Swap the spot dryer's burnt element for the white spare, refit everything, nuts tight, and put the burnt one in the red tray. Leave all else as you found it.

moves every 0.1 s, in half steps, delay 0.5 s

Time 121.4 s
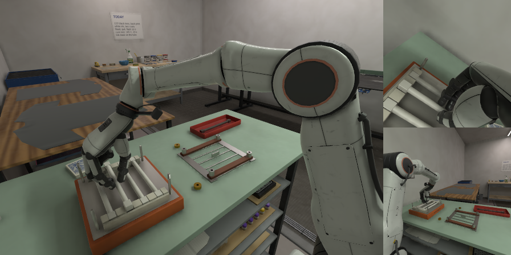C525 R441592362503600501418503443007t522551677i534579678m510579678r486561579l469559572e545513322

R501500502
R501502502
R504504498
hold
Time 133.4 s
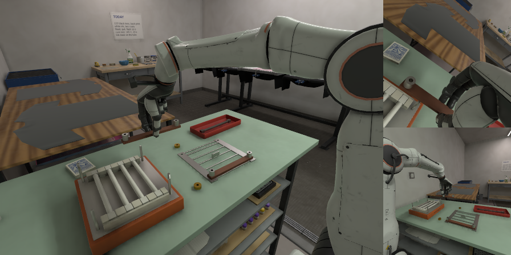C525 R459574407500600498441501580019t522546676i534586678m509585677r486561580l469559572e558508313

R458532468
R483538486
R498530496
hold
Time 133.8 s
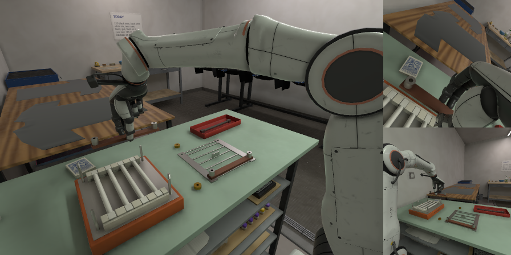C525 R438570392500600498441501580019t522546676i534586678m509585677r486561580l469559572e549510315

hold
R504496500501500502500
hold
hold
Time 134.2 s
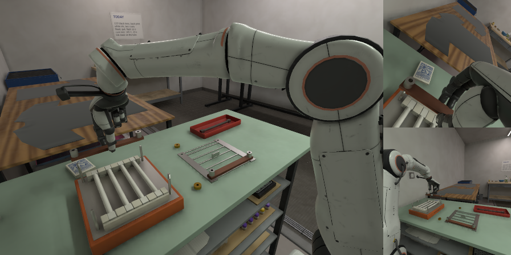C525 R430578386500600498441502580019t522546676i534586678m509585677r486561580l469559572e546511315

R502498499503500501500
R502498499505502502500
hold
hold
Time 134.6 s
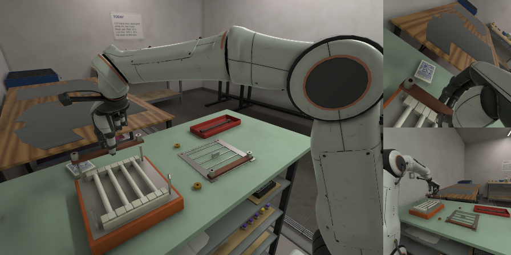C525 R430579386499600498440501580019t522546676i534586678m509585677r486561580l469559572e546511315

hold
hold
R504498500
R507498501
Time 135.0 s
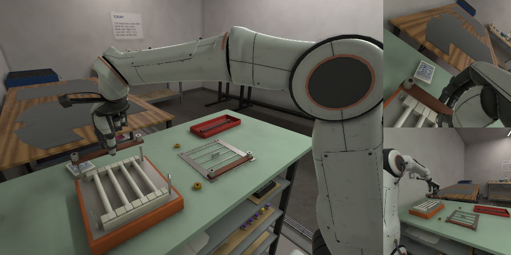C525 R430579387499600500441499581019t522546676i534586678m509585677r486561580l469559572e547511315

hold
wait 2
R502500499
R502504499497500499500
R503508501
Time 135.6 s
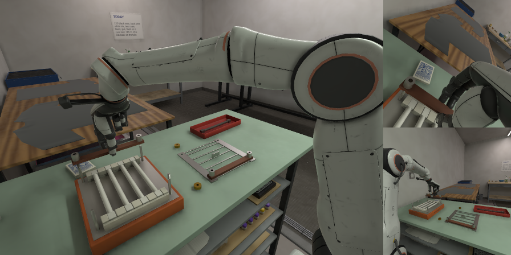C525 R431579387499600501441499581019t522546676i534586678m509585677r486561580l469559572e547510314

R503508501
R504506498
hold
Rt500519495i499493498m499490496
hold
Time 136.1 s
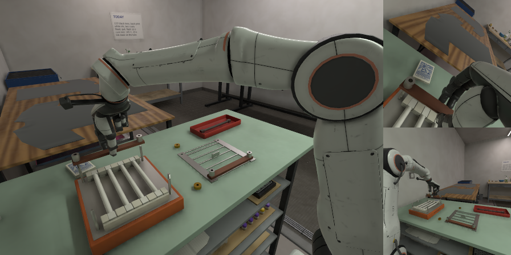C525 R431580387499600500441500581019t522546676i534586678m509585677r486561580l469559572e546511315

hold
R503500501
R503504501
R503508501
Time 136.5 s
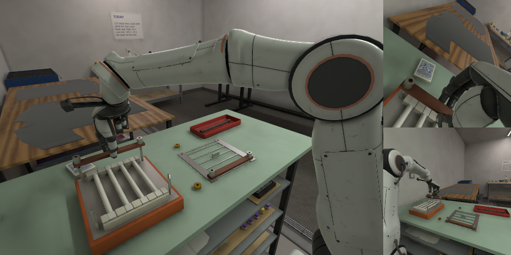C525 R431582387499600499441500581019t522546676i534586678m509585677r486561580l469559572e546511315

R504510498
R504514498
R504518500
R503524501
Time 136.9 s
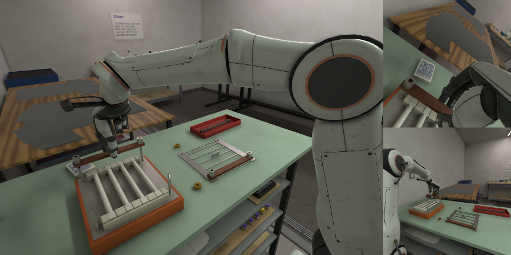C525 R431582387499600499441500581019t522546677i534586678m509586678r486561580l469559572e546511315

R502528499500500500500
R504528498
R504524498
R504512498
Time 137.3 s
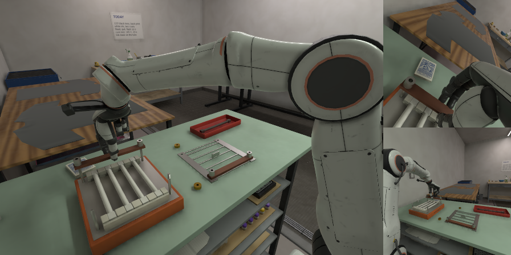C525 R431585387499600499441500581019t522546677i534586678m509586678r486561580l469559572e546511315

hold
hold
Rt500514496i499495499m499492497
R503498501t500505499i500498500m500497499
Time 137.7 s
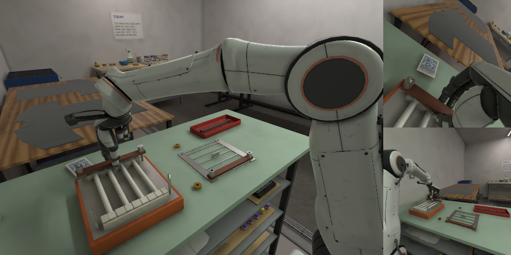C525 R431591387500600499441500581019t522546677i534586678m509586678r486561580l469559572e545511315

Rt500499500i500501500m500501500
Rt500499500m500501500
Rt500498500i500502500m500502500
Rt500498500i500503500m500502500
Rt500495500i500506500m500506500r500499502l500499502
R502484499t500493500i500508500m500510500r500498506l501497504
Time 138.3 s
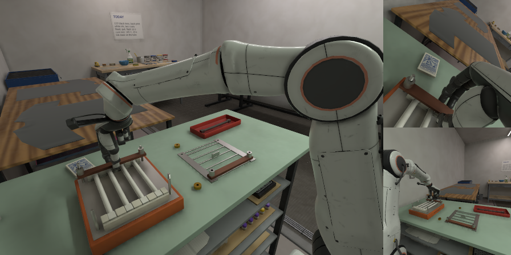C525 R431592387499600499441500581022t522545677i534587679m509587678r486561580l469559572e545511315

R504468498i499506500m500507500r500498505l501497508
R506454498t500497500r500498509l500499505
R506450499l500499503
R520446502r500499507l500500502
R543446503r500500503l501500502
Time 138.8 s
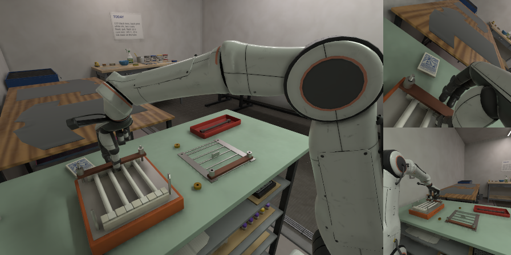C525 R431592387499600499441500581033t522539677i534594679m509593678r486559582l469558574e545511315

R571460508r500500502l501500502
R594482511l501500502
R604496514l500500503
R609496514
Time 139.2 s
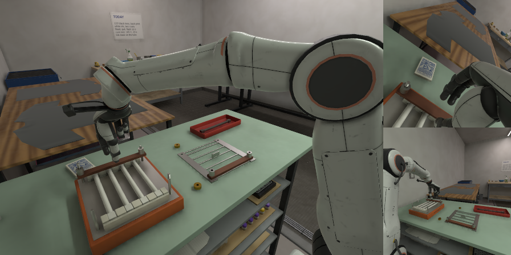C525 R432582387499600500441500581039t521536677i533597679m509597678r486557591l469556580e548510314

R609498514l500500502
R608498512498500496500
R607498515
R609498514498502496500
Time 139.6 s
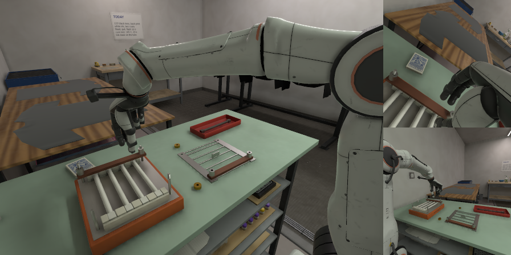C525 R450577390499600500441499581039t521536677i533597679m509597678r486557593l470556583e561507308

R606498513
R604498514
R607498515498500496500
R607500515
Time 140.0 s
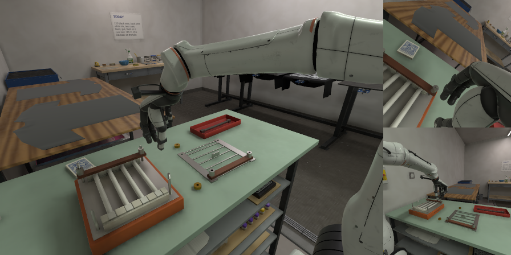C525 R473576393499600499441500581039t521536677i533597679m509597678r486557593l470556585e573507299

R607502515
R604504514
R595516513
R586532513
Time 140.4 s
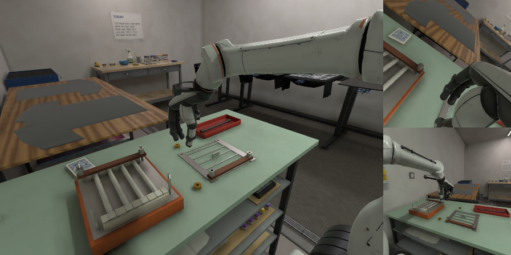C525 R493576396499600499441500581039t521536677i533597679m509597678r486557593l470556585e579508291

R572550510498502496500
R553562507
R535570505498500496500
R521572504
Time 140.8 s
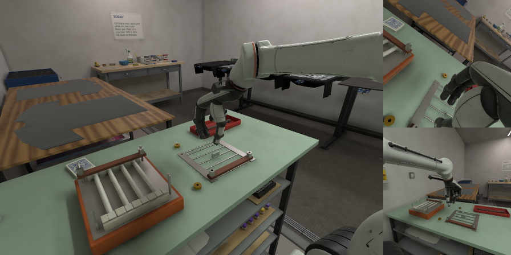C525 R518578399499600499441501581039t521536677i533597679m509597678r486557593l470556585e578510280

R510564502
R504552500
R502530499
R499510498
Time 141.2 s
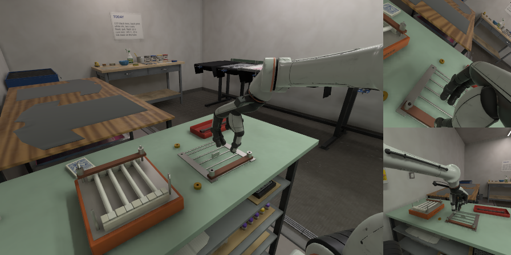C525 R529588401500600498442502581039t521536677i533597679m509597678r486557593l470556585e575510278

R500500500
hold
R500500500
R499514498
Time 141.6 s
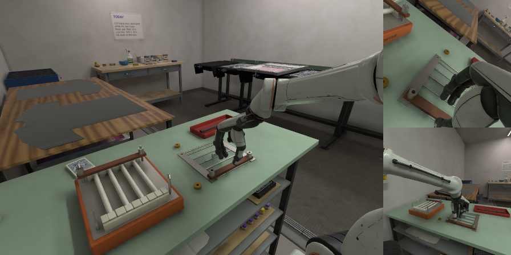C525 R532602402501600497442503581039t521536677i533597679m509597678r486557593l470556585e574509282

R497532499
R498540501
R500536500
R502522499
R502508499
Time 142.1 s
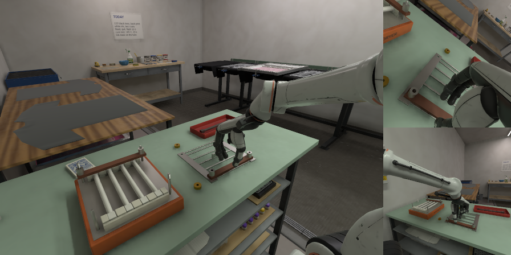C525 R531602402501600497442503581039t521536677i533597679m509597678r486557593l470556585e574509282

hold
hold
Rt500506500i500495500m500495500
Ri500494500
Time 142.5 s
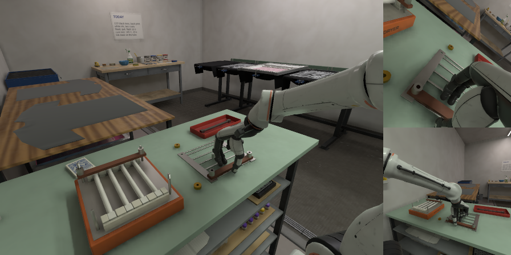C525 R531610402501600497442503581039t521536677i533596678m509597678r486557593l470556585e573508285

Rt500506500i500494500m500495500
Rt500505500i500492499m500495500
Rt500505500i500493499m500495500
Rt500505500i500493500m500495500
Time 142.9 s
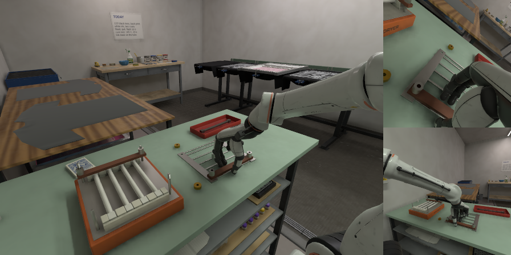C525 R531610402500600498442502581037t521537677i533596678m509596678r486557593l470556585e573508284

Rt500500499i500494500m500495500
Rt500506498i499497499m500498499l501500499
Rt501514496i499495498m500495498r500500496l501500496
Rt502521494i498493497m499493496
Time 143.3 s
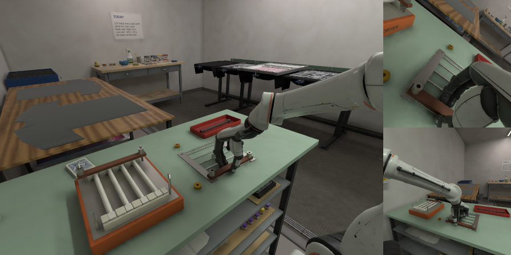C525 R531610402500600498442502581025t522544677i534590678m509590678r486557593l470556585e573508284

R501500497i499492497r500500496l501501496
R502488499t501519494i499490497m499491496r500500496l501501496
R502474499r500500496
R500464500r500501496l500501497
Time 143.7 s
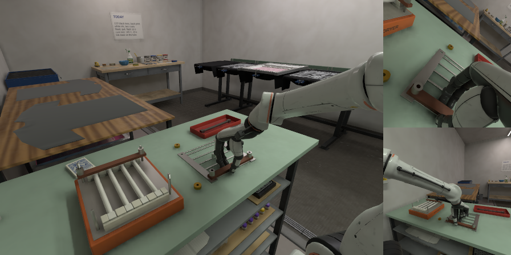C525 R531610402500600498442502581021t522545677i534587678m509587678r486557593l470556584e573508284

R500464500r499501496l500501497
R500464500
R502466499r499501496l500501497
R503466501
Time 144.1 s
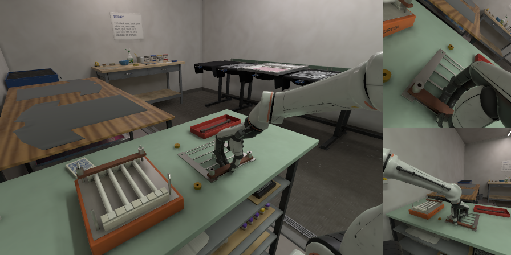C525 R531607402501600498442502581019t521547676i534587678m509587678r486557587l470557578e574509283

R501472502t502518495l500501497
R500486500r500502498
hold
hold
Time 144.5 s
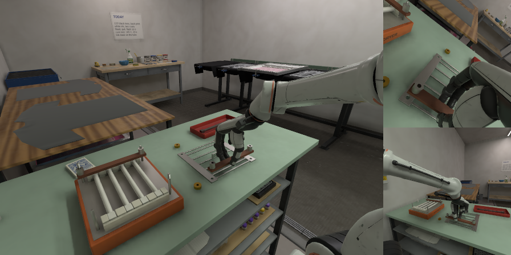C525 R531600401501600498442502581019t521547676i534587678m509587678r486558583l470558575e574509281

hold
hold
hold
R497500499
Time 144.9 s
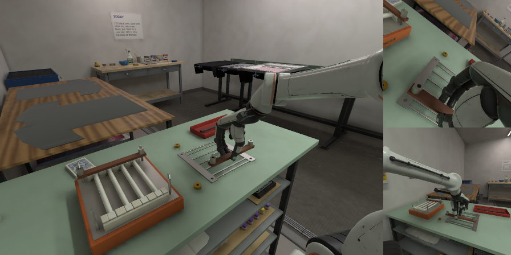C525 R531596402501600498442502581019t521547676i534587678m509587678r486559580l469559572e574509280

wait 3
R499476498
R493448494
R479426483
R463420470
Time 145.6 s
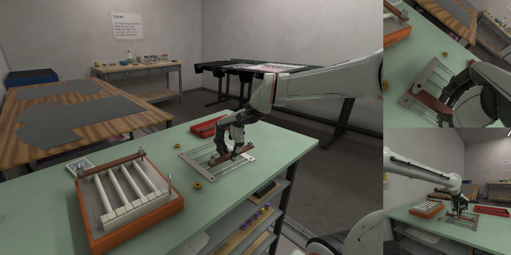C525 R531597401501600497442503581019t521547677i534587678m509587678r486560580l469559572e574509280

R441432458500500500500
R421452449501500502500
R410474448
R406484449
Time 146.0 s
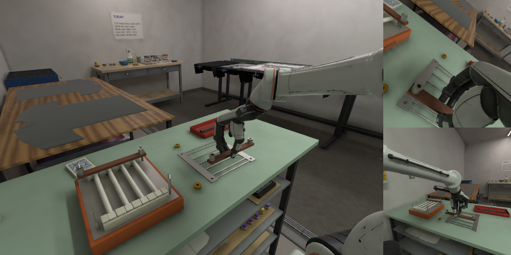C525 R530592401501600498442502581019t521547677i534587678m509587678r486560580l469559572e575510279

R408488444
R411488436501500502500
R419488428
R425488423500500504500
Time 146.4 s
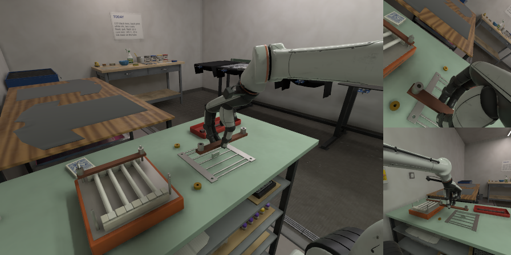C525 R516577391500600499442501582019t521547677i534587678m509587678r486560580l469559572e584512275

R428488420
R429488422499498503500
R424488424
R420490430499500503500
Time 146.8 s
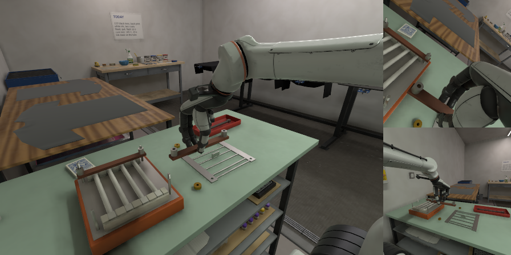C525 R496574378501600500442501582019t521547677i534587678m509587678r486560580l469559572e593512281

R414490433
R418492435
R430510445
R446530456
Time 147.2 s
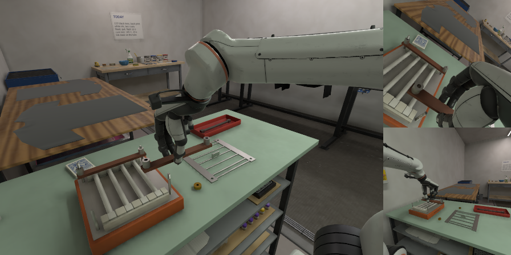C525 R481572360500600501442499582019t521547677i534587678m509587678r486560580l469559572e596511290

R470540476499498503500
R491538493
R502524499t503518495i498490497r499501499
hold
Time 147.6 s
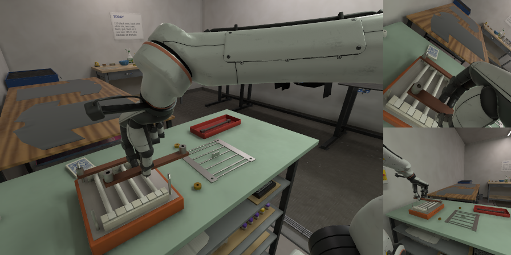C525 R465570347499600502443498582019t521547677i534587678m509587678r486560580l469559572e589509297

hold
hold
hold
hold
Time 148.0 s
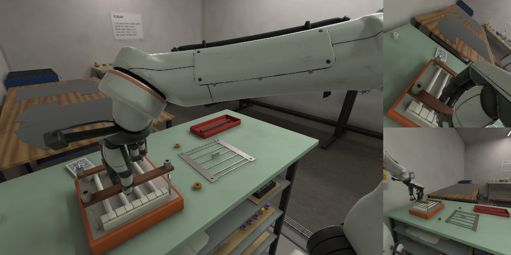C525 R457578340499600502442498582019t521547677i534587678m509587678r486560580l469559572e583508300

R503498503
hold
hold
R501498502
hold
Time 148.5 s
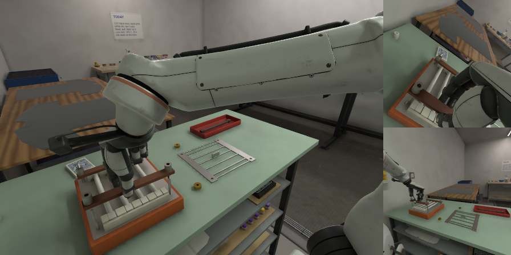C525 R457579340498600501442498582019t522547677i534587678m509587678r485560579l469559572e584508300

hold
R501500502498500496500
R499502503498500494500
R499502503498500494500
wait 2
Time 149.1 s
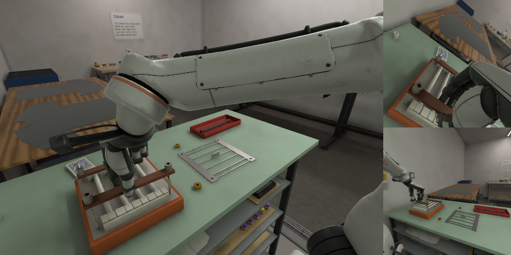C525 R457579341498600501442498582019t522547677i534587678m509587678r485560579l469559572e584508300

R503502501
R503506503
R503510501
R503510501
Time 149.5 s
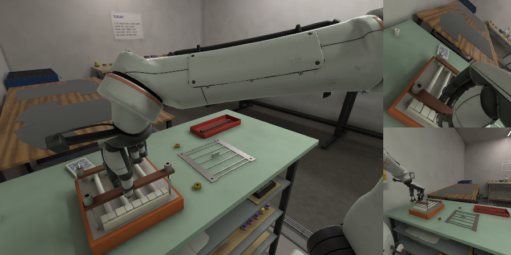C525 R457579341502600500442501582019t522547677i534587678m509587678r485560579l469559572e581507300

hold
hold
hold
R503502501498498501500
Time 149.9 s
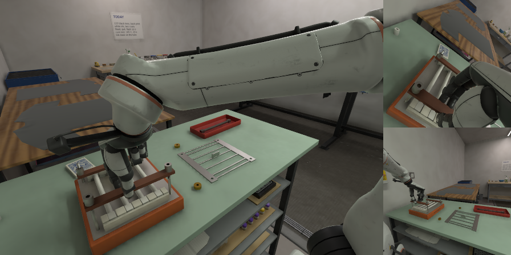C525 R457580341502600500442501582019t522547677i534587678m509587678r485560579l469559572e581507300

R503506501
R503508501
R503510501
R502514499
R502520499499500498500
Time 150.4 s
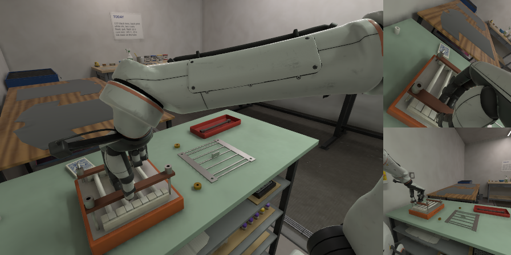C525 R457582341502600500442501581019t522547677i534587678m509587678r485560579l469559572e581507300

R501526502
R501530502
R503528501
R502524499
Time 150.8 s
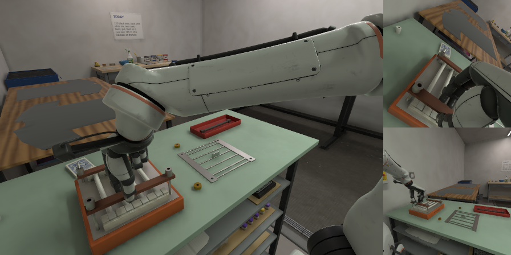C525 R457584341501600499441502581019t522547677i534587678m509587678r485560579l469559572e581507300

R502512499
R503504501
hold
hold
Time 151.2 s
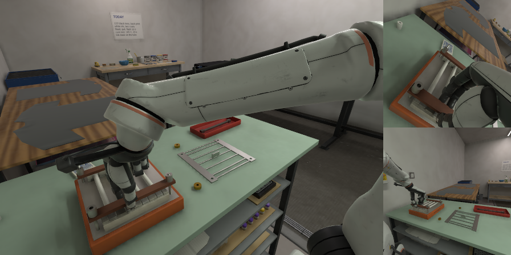C525 R457590341502600498441503581019t522547677i534587678m509587678r485560579l469559572e579507300

Rt501509497i499495498m500496498
R503500501t500499500i500499500m500499500
R503496501i500501500m500501500
R503492501t500499500i500502500m500502500
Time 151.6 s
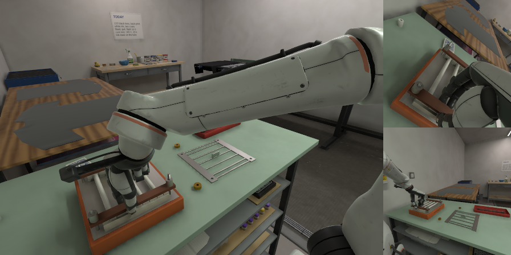C525 R457593341502600499441502581019t522546677i534587678m509586678r485560579l469559572e579507300

R503480501t500499500i500503500m500503500
R503470501t500498500i500503500m500503500
R503468501t500492500i500508500m500508500r500500504l501498505
R502474499t500493500i500506500m500506500r500498505l500498505
R500484500r500497510l501497508
Rm500501500l501498506
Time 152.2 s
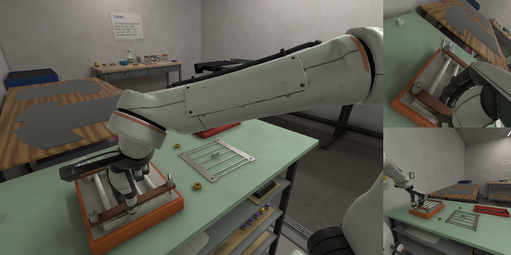C525 R457592341502600498441503581023t522544677i534588678m509588678r485560579l469559572e580507300

Rr500500505l501500504
R503498501r500500503l501500502
R503494501t500504500i500497500m500497500r500499504l501500503
R504476505t500506500i500495500m500495500l501499503
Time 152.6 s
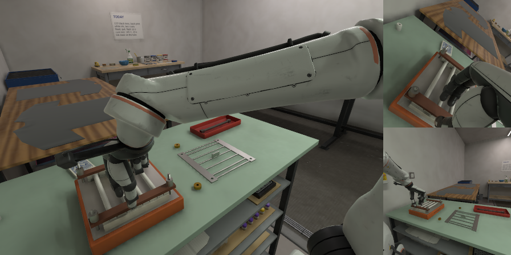C525 R457586341502600499441502581036t522538677i534595678m509595678r485560583l469558576e580507300

R509458511t500506500i500495500
R527446532t500505500i500495500m500495500
R545448553501500502500t500504499i499498500m500498500
R559466570t499502500i500498500
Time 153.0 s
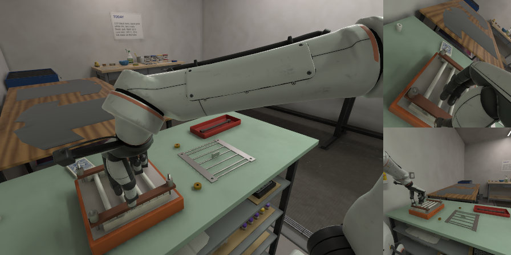C525 R457585341502600499441502581038t522537677i534596678m509596678r485558591l470556582e580507300

R568484582503500501500t500505498i499497499m500498499r500501499
R571498583503502501500t501511497i499494498m500495498r500501496l500501497
R571498583503502501500t500499500i500500501m500499500r501500500l500500501
R571498583i501502501r500500501l500500501
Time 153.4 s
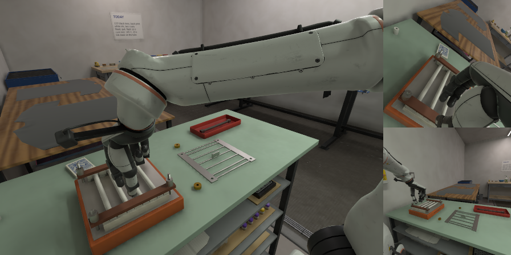C525 R459578344502600499441502581026t522543677i534590678m509590678r486557594l470555584e583508299

R571500585504502500500i501503501
R569500584
R569498584504500500500
R570498585504500500500
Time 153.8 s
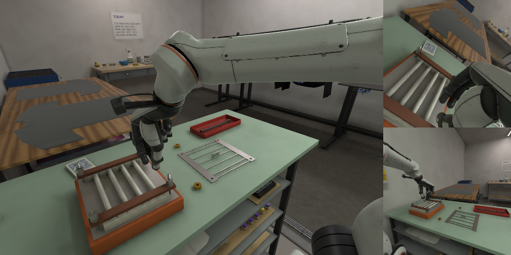C525 R474573363500600499442501581013t522551675i533585677m509586676r486557591l470556583e589509291

R569498584504502500500
R571498583504502500500
R571500583503502501500
R568504582503502501500
